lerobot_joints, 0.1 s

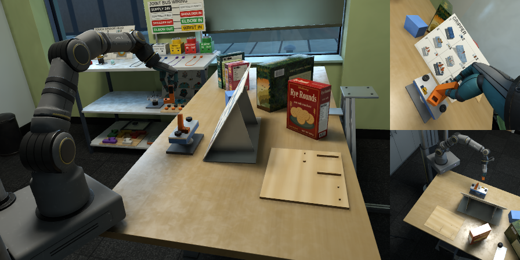R joints -33 35 -15 65 -27 67 74, 591 127 240, 0 0 -100, 71 -71 0, 5, tips 14 26 105, 14 51 105, 5 38 53. Torso joints 469. Base. Camera -174 -755 586, 64 65 -41, 68 -73 -9
{"j1.pos": -32.5, "j2.pos": 35.3, "j3.pos": -15.5, "j4.pos": 65.1, "j5.pos": -26.7, "j6.pos": 66.8, "j7.pos": 73.7, "grip.pos": 7, "thumb_x.pos": 13.7, "thumb_y.pos": 26.4, "thumb_z.pos": 104.5, "index_x.pos": 13.8, "index_y.pos": 51.3, "index_z.pos": 105.4, "middle_x.pos": 5.5, "middle_y.pos": 37.7, "middle_z.pos": 53.0, "t1.pos": 469.1, "forward.pos": 0.0, "left.pos": 0.0, "turn_left.pos": 0.0}

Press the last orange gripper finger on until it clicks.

{"j1.pos": -32.5, "j2.pos": 35.3, "j3.pos": -15.5, "j4.pos": 65.1, "j5.pos": -26.7, "j6.pos": 66.7, "j7.pos": 73.7, "grip.pos": 0, "thumb_x.pos": 15.8, "thumb_y.pos": 43.5, "thumb_z.pos": 98.5, "index_x.pos": 16.0, "index_y.pos": 34.4, "index_z.pos": 98.4, "middle_x.pos": 5.4, "middle_y.pos": 37.7, "middle_z.pos": 52.9, "t1.pos": 469.1, "forward.pos": -7.4, "left.pos": 44.4, "turn_left.pos": -4.9}
